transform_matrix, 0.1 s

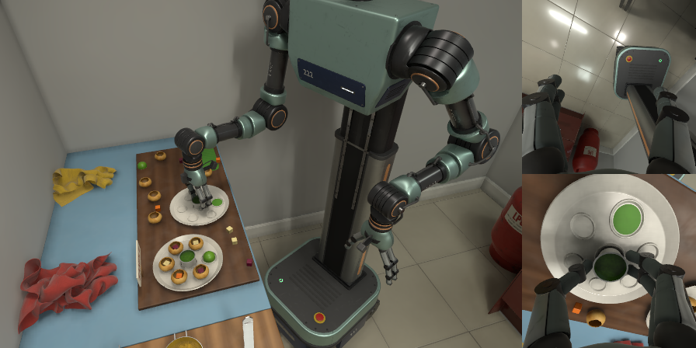R 421 -256 41, 1 0 -100, -1 100 0, 46, tips 0 -32 146, 12 31 147, -12 31 147. L 189 271 43, 0 0 -100, 0 -100 0, 126, tips 0 75 145, 12 -74 147, -12 -74 147. Base. Camera 816 551 859, -50 -60 -63, -77 64 -1
right matrix: -1.000 -0.014 0.007 0.421 -0.014 1.000 0.001 -0.256 -0.007 0.001 -1.000 0.041; gripper: 0.046; thumb: 0.000 -0.032 0.146; index: 0.012 0.031 0.147; middle: -0.012 0.031 0.147
left matrix: 1.000 -0.001 -0.002 0.189 -0.001 -1.000 0.001 0.271 -0.002 -0.001 -1.000 0.043; gripper: 0.126; thumb: 0.000 0.075 0.145; index: 0.012 -0.074 0.147; middle: -0.012 -0.074 0.147
base: 0.000 0.000 0.000

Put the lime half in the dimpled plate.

right matrix: -1.000 -0.013 0.006 0.421 -0.013 1.000 0.001 -0.256 -0.006 0.001 -1.000 0.046; gripper: 0.047
left matrix: 1.000 -0.001 -0.001 0.189 -0.001 -1.000 0.001 0.270 -0.001 -0.001 -1.000 0.043
